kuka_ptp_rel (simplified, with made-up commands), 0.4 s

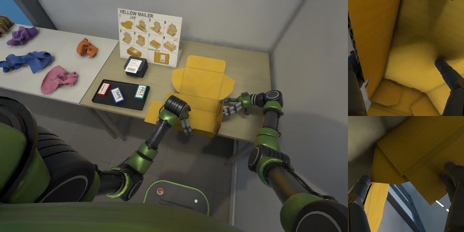R joints 13 30 56 55 -81 -164, 608 -133 82, -33 89 -30, -83 -13 54, 125, tips 0 -72 146, 12 71 146, -12 69 147. L joints -19 1 106 -5 -74 -138, 490 32 30, -9 -35 -93, 95 24 -18, 100, tips 0 59 145, 12 -58 146, -12 -58 147. Torso joints 558. Base. Camera 96 15 806, 47 12 -87, 24 -97 0

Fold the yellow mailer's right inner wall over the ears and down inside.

R: PTP_REL {A1 0.91, A2 -7.35, A3 11.52, A4 2.52, A5 -0.66, A6 1.13}
R: GRIP(125.0)
R: SET_middle({middle_x 0.0, middle_y 0.9, middle_z -0.5})
L: GRIP(96.3)
